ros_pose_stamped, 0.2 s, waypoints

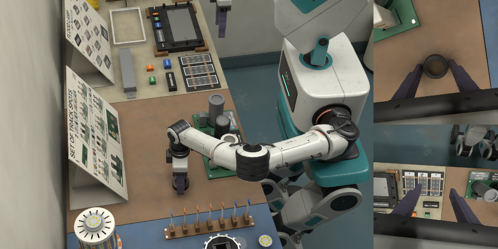R 310 -369 267, 0 0 -100, 0 100 0, 70. L 503 139 14, 0 0 -100, 9 100 0, 68. Base. Camera 571 1162 1422, -6 -67 -74, -100 9 0
right_pose: {position: {x: 0.3098, y: -0.3693, z: 0.2670}, orientation: {x: 0.001, y: 1.000, z: 0.002, w: 0.001}}
right_gripper: {position: 0.0697}
left_pose: {position: {x: 0.5031, y: 0.1395, z: 0.0140}, orientation: {x: 0.044, y: 0.999, z: -0.001, w: 0.001}}
left_gripper: {position: 0.0679}
base: {forward: 0.0000, left: 0.0000, turn_left: 0.000}

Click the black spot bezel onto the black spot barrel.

left_pose: {position: {x: 0.5032, y: 0.1393, z: 0.0146}, orientation: {x: 0.044, y: 0.999, z: -0.001, w: 0.001}}
left_gripper: {position: 0.0498}
